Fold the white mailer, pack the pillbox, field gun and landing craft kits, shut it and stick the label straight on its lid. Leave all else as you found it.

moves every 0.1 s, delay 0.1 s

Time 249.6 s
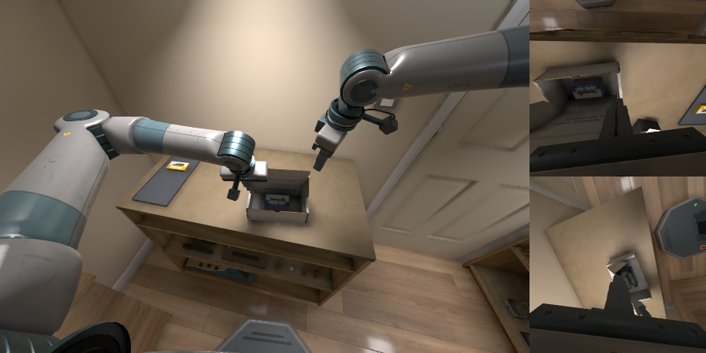C545 R539589349497597522444517419000e619509305 L488621356504591541400502506002e401556338

R454500505494464490500e448500531
R459507504496472492500e455503526
R470514502
R481515501499492498500
R491511499
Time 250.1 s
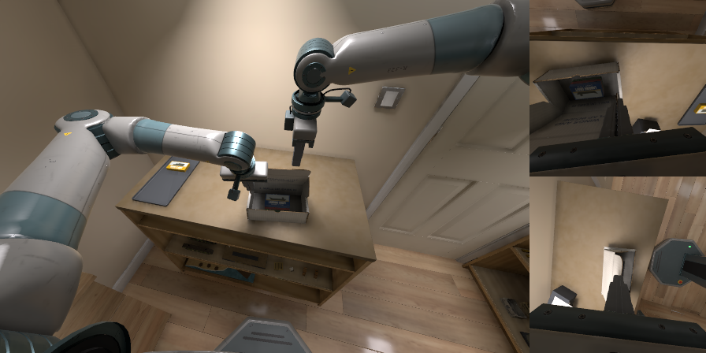C545 R522590352502599514489514402000e600509316 L488621356504591541400502506002e402556338

R497505499
hold
hold
hold
L500499499500500500514
hold
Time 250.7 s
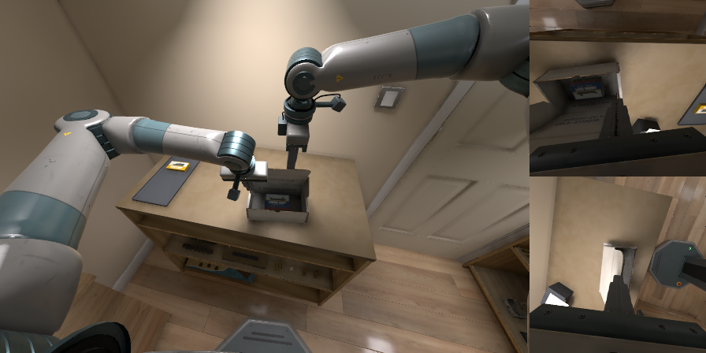C545 R520592352502599514491514401000e599510317 L488621356504591541400502506002e401556338

hold
hold
L499492495e498492500
L497480490500502500500
L491475488501509500500
